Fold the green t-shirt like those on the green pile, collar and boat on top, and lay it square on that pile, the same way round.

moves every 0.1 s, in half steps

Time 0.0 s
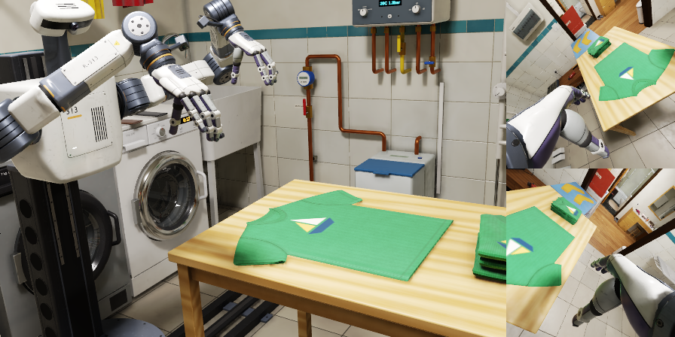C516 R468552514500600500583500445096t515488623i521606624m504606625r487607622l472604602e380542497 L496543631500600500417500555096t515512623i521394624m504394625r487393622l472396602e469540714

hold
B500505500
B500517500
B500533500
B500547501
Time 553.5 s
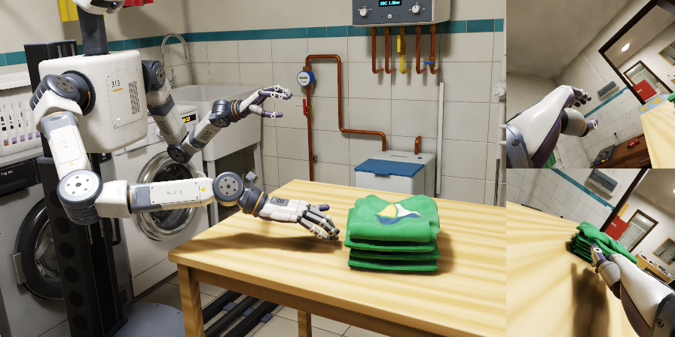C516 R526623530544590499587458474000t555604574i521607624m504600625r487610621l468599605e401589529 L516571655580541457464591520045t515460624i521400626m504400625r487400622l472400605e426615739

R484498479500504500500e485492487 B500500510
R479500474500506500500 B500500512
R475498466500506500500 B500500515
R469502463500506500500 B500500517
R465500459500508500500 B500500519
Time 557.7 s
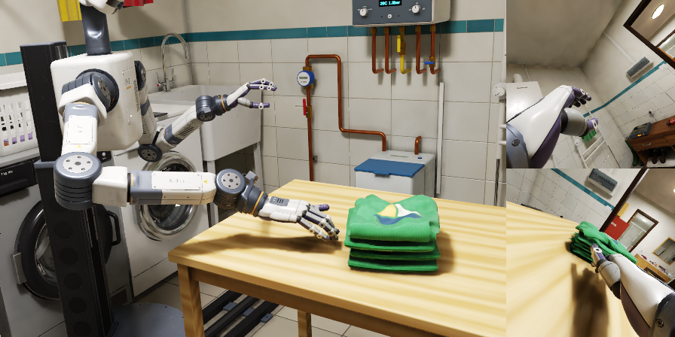C516 R525623529543590499587458473000t555604574i521607624m504600625r487610621l468599605e403576519 L507571702590541486460591506045t515460624i521400626m504400625r487400622l472400605e395615752

R484502482500504500500 B500500509
R484500479500504500500 B500500509
R483500478500504500500 B500500510
R481498477500504500500 B500500510
R481500479500504500500 B500500511
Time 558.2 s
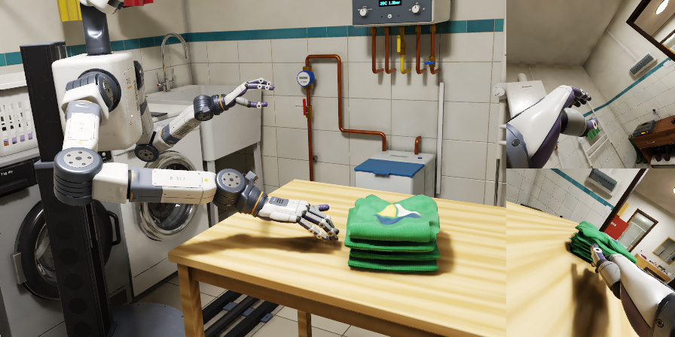C516 R525623529543590499587458473000t555604574i521607624m504600625r487610621l468599605e404573518 L505571707591541489459591505045t515460624i521400626m504400625r487400622l472400605e391615752

R480502478500504500500 B500500511
R481500477500504500500 B500500511
R480500475500504500500 B500500511
R479500474500506500500 B500500512
R479500474500506500500 B500500512
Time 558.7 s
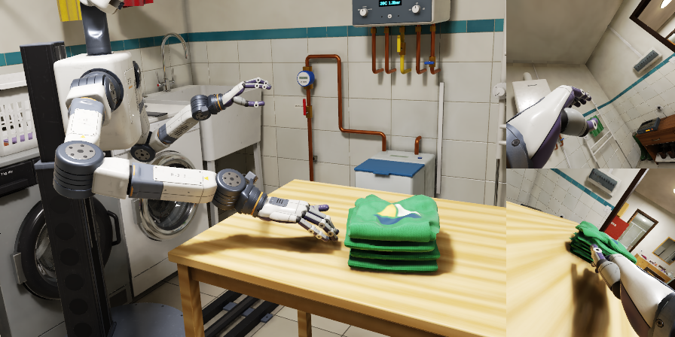C516 R525623529544590499587458473000t555604574i521607624m504600625r487610621l468599605e405569517 L503571712591541493459591503045t515460624i521400626m504400625r487400622l472400605e387615753

R479500474500506500500 B500500512
R479500474500504500500 B500500512
R479502474500504500500 B500500512
R477500472500506500500 B500500513
R477500472500506500500e488466490 B500500513
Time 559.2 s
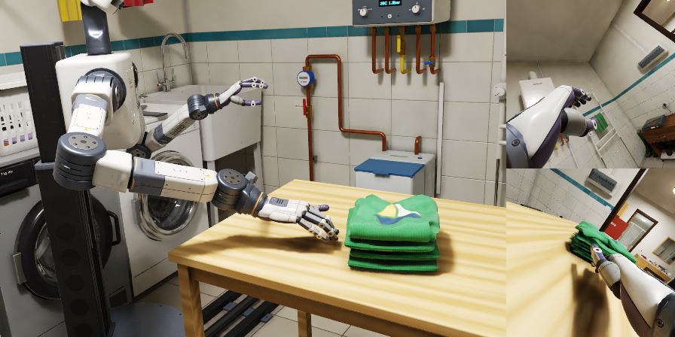C516 R525623529544590499586458473000t555604574i521607624m504600625r487610621l468599605e407564517 L500571718591541497459591502045t515460624i521400626m504400625r487400622l472400605e383615754

R477500472500506500500e488464490 B500500513
R477500472500504500500e490472492 B500500512
R476500473499504501500 B500500513
R476500473499506501500 B500500513
R479500474500506500500 B500500513
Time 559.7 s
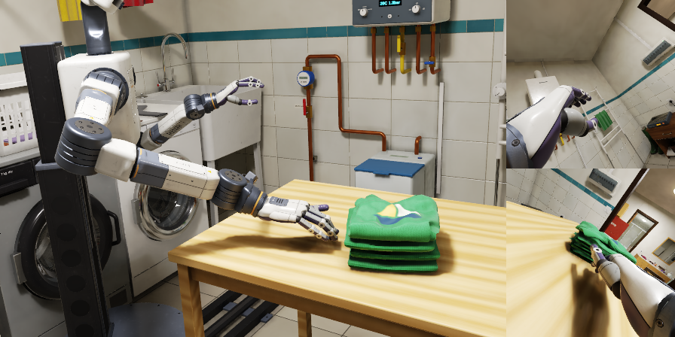C516 R525623529543590498587458473000t555604574i521607624m504600625r487610621l468599605e410557516 L497571724591541502459591500045t515460624i521400626m504400625r487400622l472400605e378615754

R479502474 B500500512
R479500474500504500500e483490496 B500500512
R477500475500506500500e480492496 B500500512
R480500475500506500500e476502498 B500500512
R480500475500506500500 B500500512
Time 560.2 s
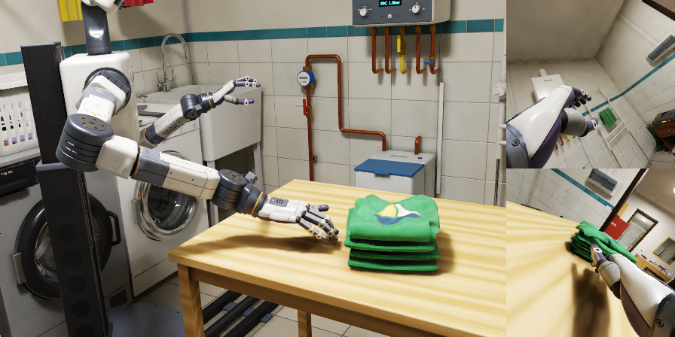C516 R525623529544590499587458473000t555604574i521607624m504600625r487610621l468599605e411555517 L493571729591541505459591498045t515460624i521400626m504400625r487400622l472400605e373615754

R480498475500504500500 B500500512
R480500475500504500500 B500500511
R480500475500504500500 B500500511
R481500477500504500500 B500500511
R481502479500504500500 B500500510
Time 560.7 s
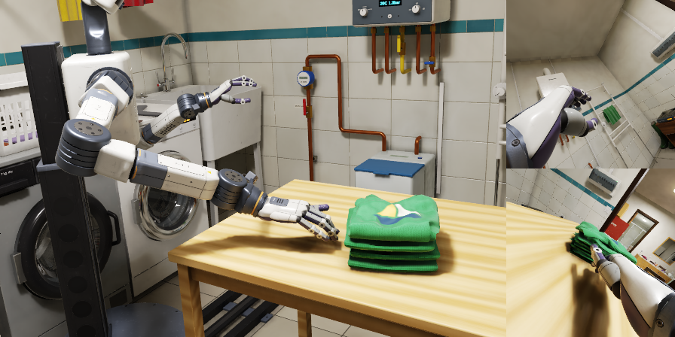C516 R525623529544590499587458474000t555604574i521607624m504600625r487610621l468599605e409558518 L490571734591541509459591496045t515460624i521400626m504400625r487400622l472400605e369615754

R482502481500504500500 B500500510
R484500479500504500500 B500500509
R484500479500504500500 B500500509
R485500481500504500500 B500500508
R485500484500504500500 B500500508
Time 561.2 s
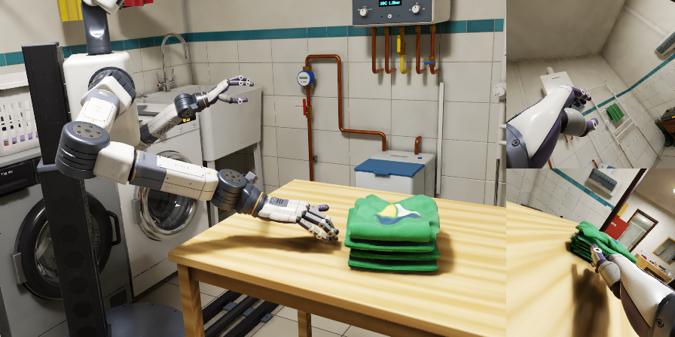C516 R525623529544590499587458473000t555604574i521607624m504600625r487610621l468599605e408559519 L488571738590541512459591495045t515460624i521400626m504400625r487400622l472400605e366615754

R488500484 B500500508
R488500484500504500500 B500500508
R488500484 B500500507
R488500487 B500500506
R491500490500502500500 B500500505
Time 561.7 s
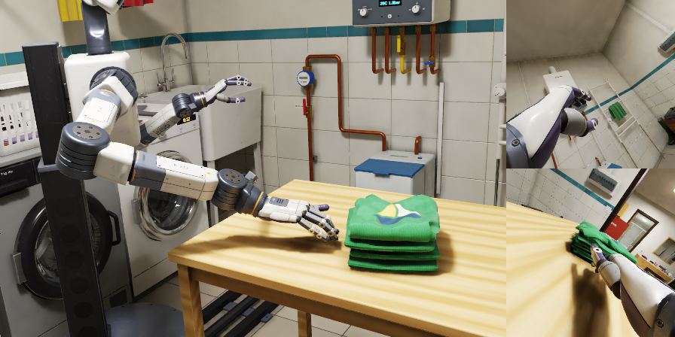C516 R525623529544590499587458474000t555604574i521607624m504600625r487610621l468599605e408560520 L485571741590541514460591494045t515460624i521400626m504400625r487400622l472400605e363615754

R492500491 B500500505
R493500490 B500500504
R493500493500502500500 B500500504
R493500493
R496500496 B500500502
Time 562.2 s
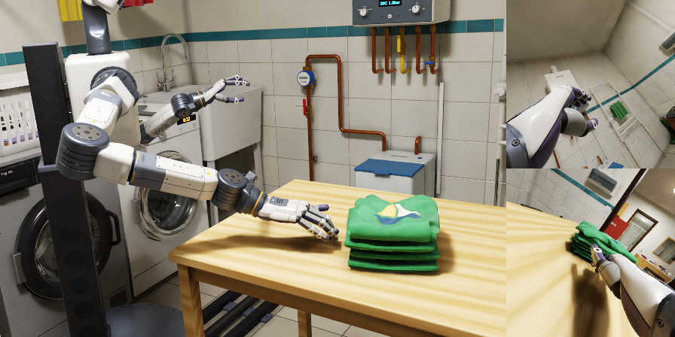C516 R525623529544590499587458473000t555604574i521607624m504600625r487610621l468599605e407560521 L484571742590541515460591493045t515460624i521400626m504400625r487400622l472400605e362615753

R499500496 B500500502
R500500497
R499500499
R497500497 B500500501
R495500494500502500500 B500500503
R489500488 B500500505
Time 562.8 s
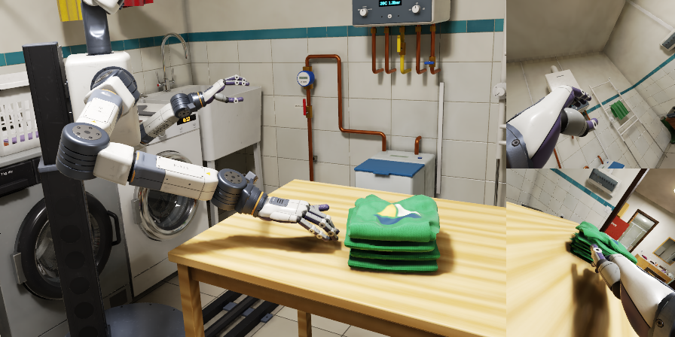C516 R526623529544590499587458474000t555604574i521607624m504600625r487610621l468599605e408560521 L484571743590541516460591493045t515460624i521400626m504400625r487400622l472400605e361615753

R485500484500504500500 B500500507
R483500478500504500500 B500500509
R480500475500506500500 B500500512
R474500469500506500500 B500500514
R469502466500506500500 B500500516
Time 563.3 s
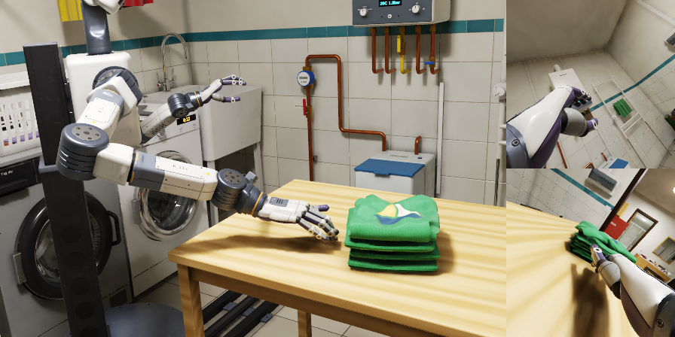C516 R525623529543590499587458473000t555604574i521607624m504600625r487610621l468599605e407561522 L480571747589541519460591492045t515460624i521400626m504400625r487400622l472400605e357615753

R468500462500506500500 B500500518
R465500459500508500500 B500500520
R462498453500510500500e456510505 B500500521
R460500453500510500500e450518508 B500500522
R457500450500510500500e447520510 B500500523
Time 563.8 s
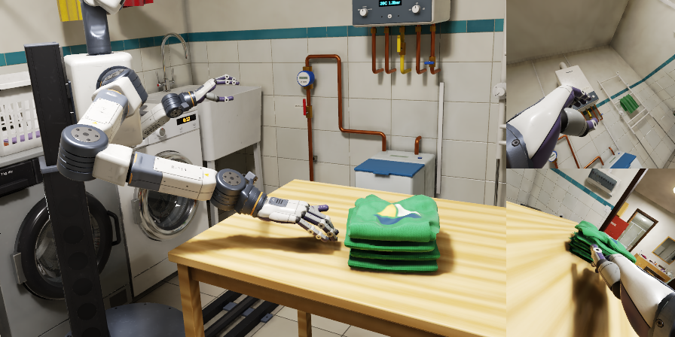C516 R525623529543590499587458473000t555604574i521607624m504600625r487610621l468599605e405563526 L473571754588541526461591489045t515460624i521400626m504400625r487400622l472400605e350615752

R457500450500510500500e450518511 B500500524
R454500447500510500500e449518512 B500500525
R454500444500510500500e449518512 B500500525
R453500446499510501500e451516512 B500500525
R454500447499510501500e451512512 B500500525
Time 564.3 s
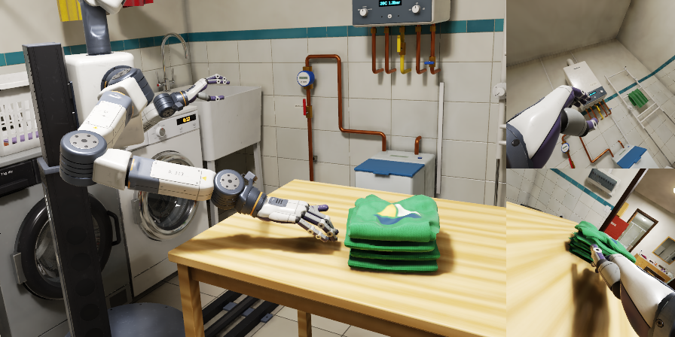C516 R525623529543590499587458473000t555604574i521607624m504600625r487610621l468599605e404567531 L464571763585541533462591485045t515460624i521400626m504400625r487400622l472400605e342615749

R456500448500510500500e453514513 B500500525
R457500447500510500500e456514514 B500500524
R460502450500510500500e458514514 B500500523
R460500453500510500500e461508511 B500500522
R462500456500510500500e464510511 B500500521
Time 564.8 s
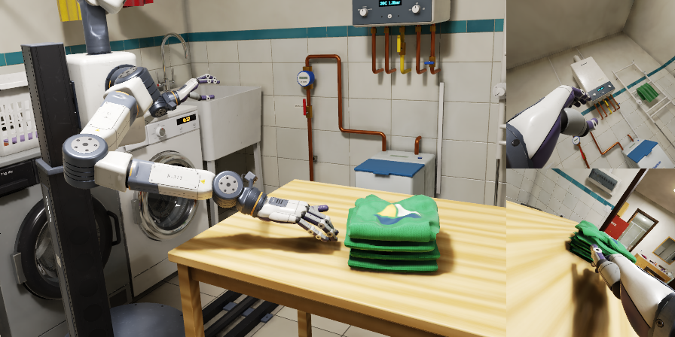C516 R525623529543590499587458473000t555604574i521607624m504600625r487610621l468599605e403570537 L454571770582541540463591482045t515460624i521400626m504400625r487400622l472400605e333615746

R465500459500508500500e467510511 B500500519
R469500463500508500500e471508510 B500500517
R472500466500506500500e473506509 B500500516
R474502469500506500500e477506507 B500500514
R480500475e481504506 B500500512
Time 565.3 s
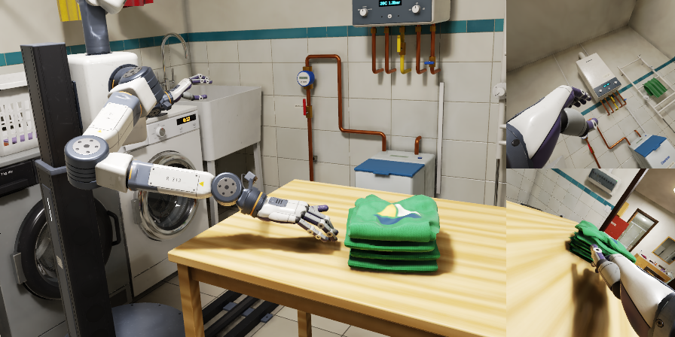C516 R525623529543590499587458473000t555604574i521607624m504600625r487610621l468599605e403572541 L447571775579541545464591480045t515460624i521400626m504400625r487400622l472400605e328615744

R485500481500504500500e487502504 B500500509
R489500485e490504504 B500500507
R491502490e491502502 B500500504
R496500496500502500500e496500501
R499500499e500500500
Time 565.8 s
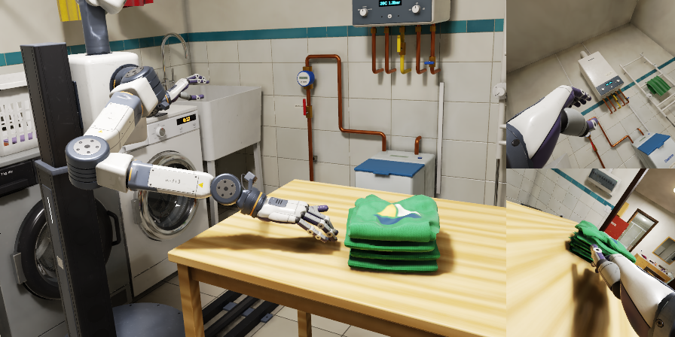C516 R525623528543590499587458473000t555604574i521607624m504600625r487610621l468599605e403572542 L444571776578541547465591479045t515460624i521400626m504400625r487400622l472400605e326615743

hold
hold
R500500500
R501502501
R503504503e501512504
R506506503e503516506
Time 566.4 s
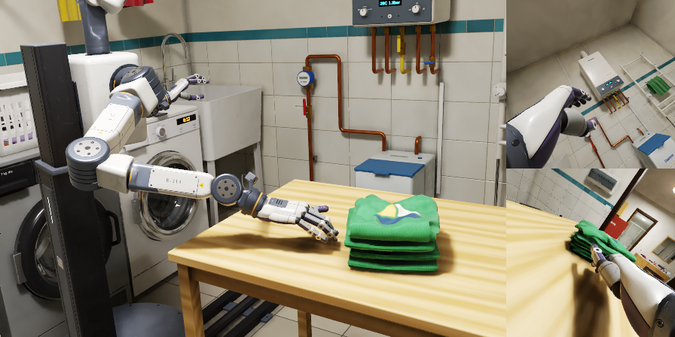C516 R525623529543590498587458473000t555604574i521607624m504600625r487610621l468599605e403573542 L444571776578541547465591479045t515460624i521400626m504400625r487400622l472400605e326615743

R508506503e505518506
R508506503500498500500e505516506
R510506505
R511506503
R511506503
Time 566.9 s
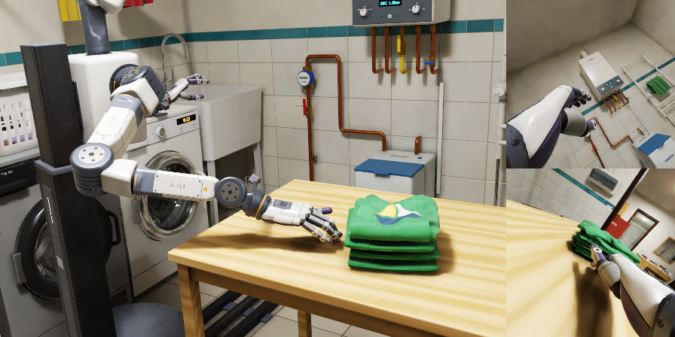C516 R527625530543590499587458473000t555604574i521607624m504600625r487610621l468599605e404577544 L444571776578541547465591479045t515460624i521400626m504400625r487400622l472400605e326615743

R511504501e510510502
R511502501500498500500e510510502
R511500498e511510503
R511500498
R513500496
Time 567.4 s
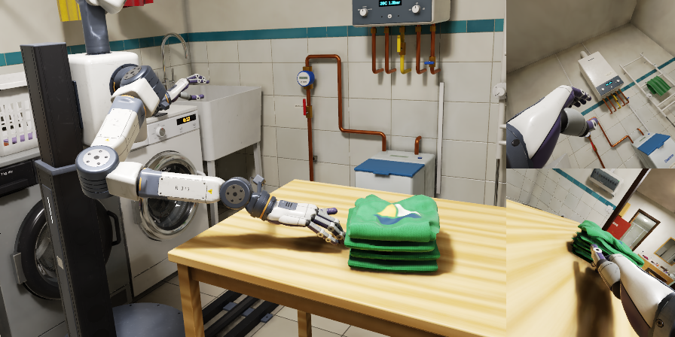C516 R530625529543590499587458474000t555604574i521607624m504600625r487610621l468599605e407579544 L444571776578541547465591479045t515460624i521400626m504400625r487400622l472400605e326615743

R513500496
R513500496500502500500e510514505
R513500499e509524510
R513500499i500502499e509522510
R511500498i500504498r500502499e511514506
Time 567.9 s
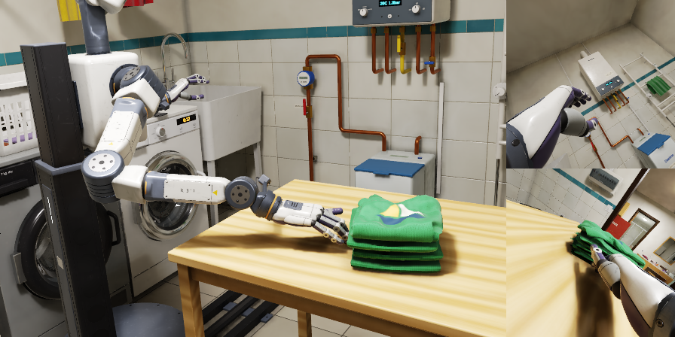C516 R533625529543590499587458473000t555604574i521607624m504600625r487609621l468599605e410582545 L444571776578541547465591479045t515460624i521400626m504400625r487400622l472400605e326615743

R513500496500502500500i500503499
R514500498i500503499r500503499
R514500498r500503499e513512505
R513500499e511514506
R511500498
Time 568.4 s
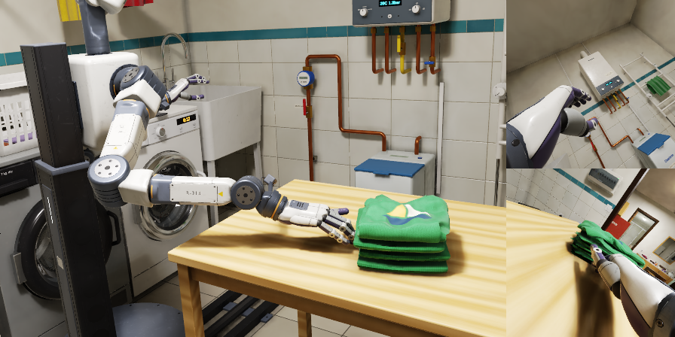C516 R536625528543590499587458473000t555604574i521610623m504600625r487611620l468599605e413585547 L444571776578541547465591479045t515460624i521400626m504400625r487400622l472400605e326615743

R511500498500502500500i500499500r500501500
R513500499
R513500499r499500501
R514500498i500499500r499499501
R514500498500502500500i500498501
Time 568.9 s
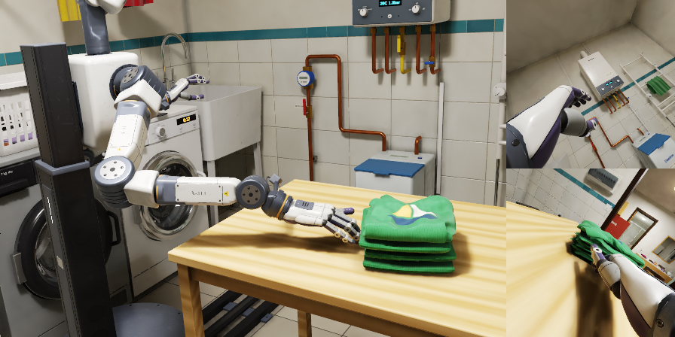C516 R540625528543590498586458472000t555604574i521608623m504600625r487609622l468599605e416587547 L444571776578541547465591479045t515460624i521400626m504400625r487400622l472400605e326615743

R514502498
R511502498r501501498
R511502498r501503497
R511502498i500498501r501502498
R514502498500502500500i500497501r500501500
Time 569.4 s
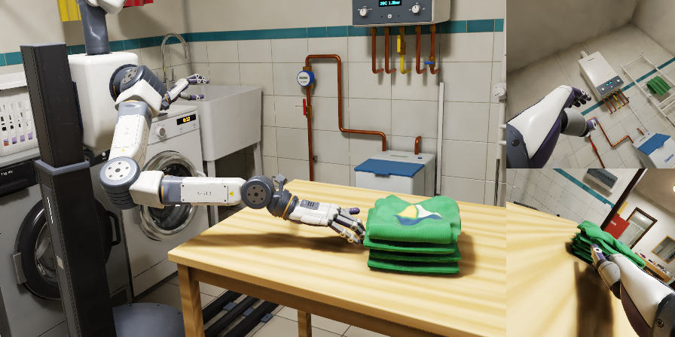C516 R542625527544590498586458471000t555604574i521606624m504600625r488610620l468599605e419587547 L444571776578541547465591479045t515460624i521400626m504400625r487400622l472400605e326615743

R514502498r500500501
R514502498i500503499r499498502
R514502498r499497503
R513502496i500504499
R513502496501502501500i500502499r500500501
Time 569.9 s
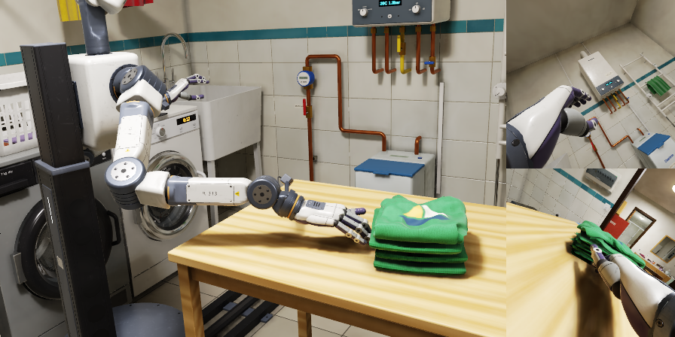C516 R546625526544590497585457470000t555604574i521608624m504600625r487607623l468599605e422588548 L444571776578541547465591479045t515460624i521400626m504400625r487400622l472400605e326615743

R513500496i500502499r500502499
R514500498i500504498r501505496
R514500498i500506497r501506496
R514500498500502500500r501506496
R513500499i500502499r501506496
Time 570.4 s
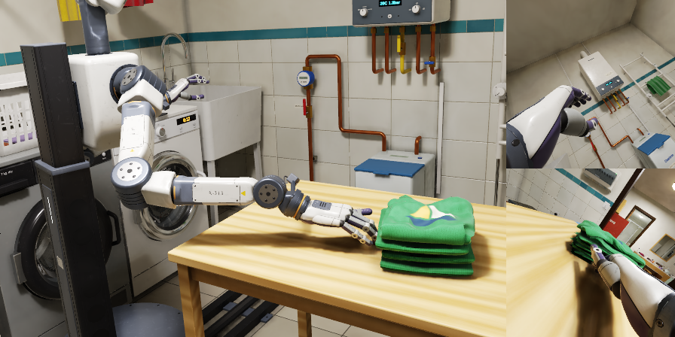C516 R549625526543590497585458468000t555604574i521608623m504600625r488612619l468599605e426588548 L444571776578541547465591479045t515460624i521400626m504400625r487400622l472400605e326615743

R513500499i500501500r500504498
R511500498r499501501
R513500496500502500500r498495504
R513500496r498494504
R513502499r498493504
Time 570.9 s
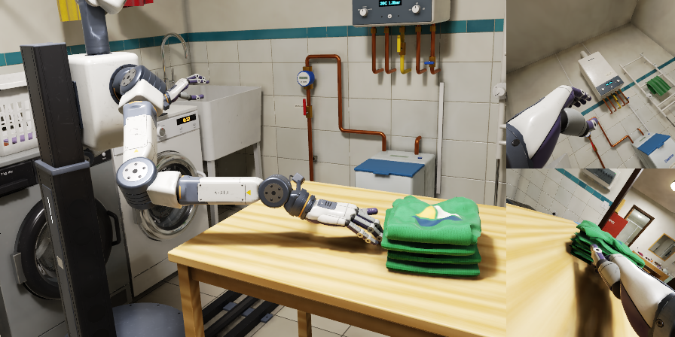C516 R552625525543590496585458468000t555604574i521609623m504600625r486608622l468599605e429589548 L444571776578541547465591479045t515460624i521400626m504400625r487400622l472400605e326615743

R514502498r500496502
R513502496499502501500r501501499
R513500496i500499501r501503498
R513500496i500497501
R513502496i500497501r501502499
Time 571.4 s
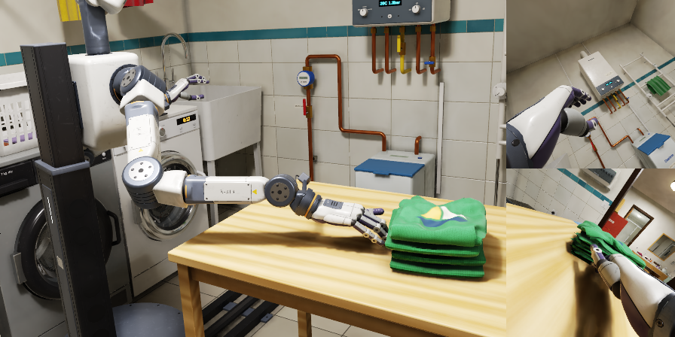C516 R555625524543590495585458467000t555604574i521605625m504600625r487608622l468599605e432589549 L444571776578541547465591479045t515460624i521400626m504400625r487400622l472400605e326615743

R511502498i500501500r501504498
R513500499500502500500i500505498r501506497
R514500498r501506497
R514500498r500506498
R511500498r499502500
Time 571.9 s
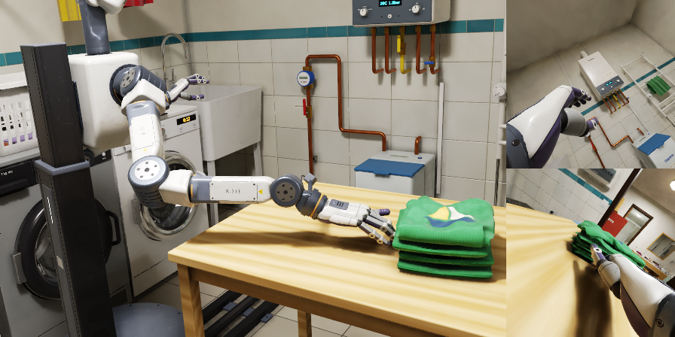C516 R558625524543590495584458466000t555604574i521609623m504600625r488614619l468599605e436588549 L444571776578541547465591479045t515460624i521400626m504400625r487400622l472400605e326615743

R509500498r498499502
R506500497r498494503
Rr498491504
Rr499490503
Rr501499500
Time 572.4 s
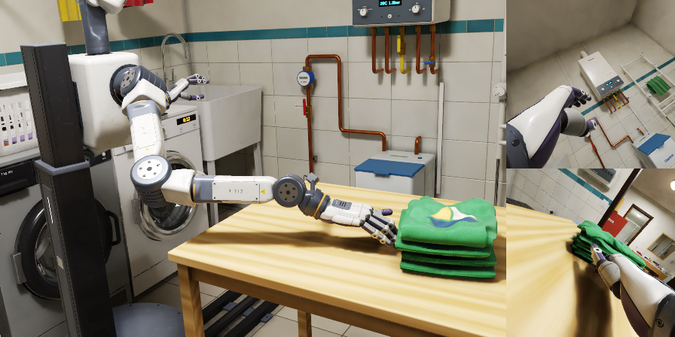C516 R559625524543590495584458466000t555604574i521609623m504600625r486605623l468599605e437588549 L444571776578541547465591479045t515460624i521400626m504400625r487400622l472400605e326615743

Ri500499501r501504498
Rr501505498
R503500500500502500500i501500500r501503498
R504500499i500501499
R507500499
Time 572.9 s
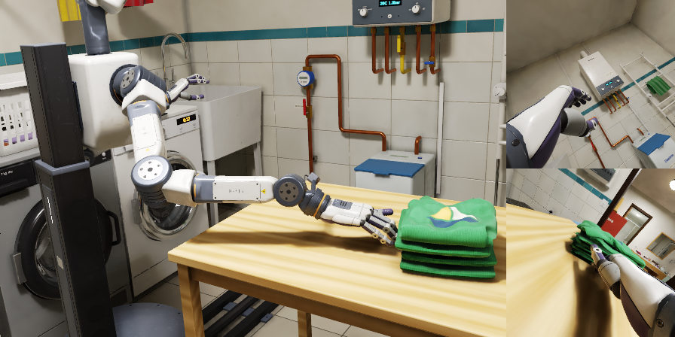C516 R559625523543590494584458466000t555604574i521606624m504600625r487608621l468599605e437588550 L444571776578541547465591479045t515460624i521400626m504400625r487400622l472400605e326615743

R511500498i500503499r500502500
R514502498r500504500
R513502496500502500500
R511500498r499505499
R513498496500502500500r499503498
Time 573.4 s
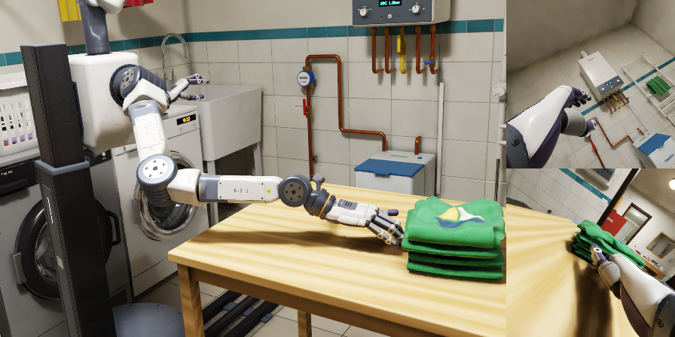C516 R562625523543590494584458465000t555604574i521609623m504600625r487612621l468599605e440588550 L444571776578541547465591479045t515460624i521400626m504400625r487400622l472400605e326615743

R513498496r499502498
R513500496500502500500r499501498
R511502498r500498499
R511502498r501496501
R513502496r501495502
